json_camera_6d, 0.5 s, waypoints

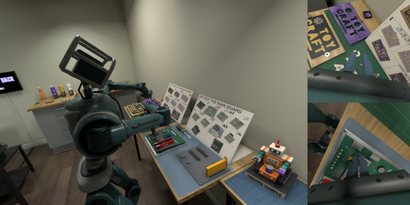R 0 229 1083, 14 92 36, 36 -39 85, 7. L -41 -44 1394, 30 43 85, 94 0 -34, 18. Base. Camera 643, -13 -92 -36
{"right": {"position": [0.000, 0.229, 1.083], "rotation": [-0.924, -0.014, 0.382, 0.357, -0.386, 0.850], "gripper": 0.007}, "left": {"position": [-0.041, -0.044, 1.394], "rotation": [0.146, -0.901, 0.408, 0.942, 0.001, -0.337], "gripper": 0.018}, "base": [0.000, 0.000, 0.000]}

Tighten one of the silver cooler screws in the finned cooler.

{"right": {"position": [0.001, 0.228, 1.082], "rotation": [-0.163, -0.344, 0.925, 0.978, -0.183, 0.104], "gripper": 0.000}, "left": {"position": [-0.041, -0.044, 1.394], "rotation": [0.146, -0.901, 0.408, 0.942, 0.001, -0.336], "gripper": 0.018}, "base": [0.000, 0.000, 0.000]}
